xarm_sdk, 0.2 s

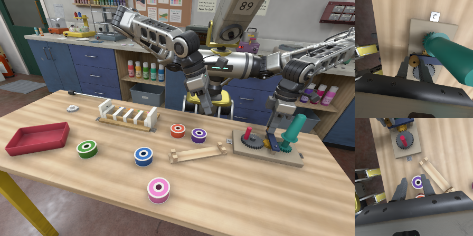R 410 -58 143, 6 44 -90, 99 -13 0, 36. L 382 183 70, 1 0 -100, 97 -24 1, 25. Base. Camera 890 -120 411, -83 -7 -56, -12 99 5
right.set_servo_cartesian([409.9, -58.4, 142.8, -179.8, -26.2, 82.5])
right.set_gripper_position(278)
left.set_servo_cartesian([382.1, 182.6, 70.0, 179.6, -0.1, 76.3])
left.set_gripper_position(195)
base.move(0.0, 0.0, 0.0)

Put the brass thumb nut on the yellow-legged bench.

right.set_servo_cartesian([409.9, -58.3, 142.8, -179.9, -26.2, 82.5])
left.set_servo_cartesian([381.3, 182.0, 71.5, 180.1, 0.0, 86.8])
left.set_gripper_position(0)
base.move(-0.1, 0.0, 0.0)
